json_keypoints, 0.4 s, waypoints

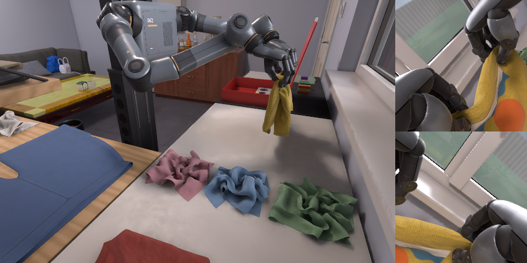R 704 -98 1009, 26 2 -96, 96 6 27, 1, tips 18 45 120, 25 62 125, 6 63 125, -13 57 122. L 684 31 1009, 22 -13 -97, -86 44 -26, 2, tips 18 -43 121, 25 -62 125, 6 -60 124, -13 -54 121. Base. Camera 840 -844 1199, -46 75 -47, 85 52 0
{"right": {"points": [671.9, -100.6, 1124.4, 693.4, -99.0, 1005.9, 713.8, -97.6, 1011.5], "thumb": [18.3, 44.9, 119.7], "index": [24.9, 62.3, 124.6], "middle": [5.6, 62.9, 124.6], "ring": [-13.4, 56.9, 121.5]}, "left": {"points": [656.9, 47.1, 1124.9, 674.3, 36.3, 1006.1, 693.2, 26.7, 1011.8], "thumb": [18.4, -42.6, 120.9], "index": [24.8, -61.9, 125.0], "middle": [5.6, -60.4, 124.2], "ring": [-13.2, -54.4, 120.8]}, "base": [0.0, 0.0, 0.000]}

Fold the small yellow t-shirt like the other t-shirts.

{"right": {"points": [673.4, -100.5, 1135.3, 695.1, -98.9, 1016.9, 714.4, -97.7, 1022.1], "thumb": [21.4, 68.1, 107.3], "index": [22.9, 40.6, 115.6], "middle": [5.6, 51.2, 119.6], "ring": [-13.6, 56.4, 121.4]}, "left": {"points": [657.4, 46.9, 1135.8, 675.3, 35.9, 1017.2, 692.5, 27.1, 1022.3], "thumb": [21.6, -68.8, 106.4], "index": [22.9, -39.1, 115.6], "middle": [5.6, -49.6, 119.3], "ring": [-13.5, -54.9, 120.7]}}
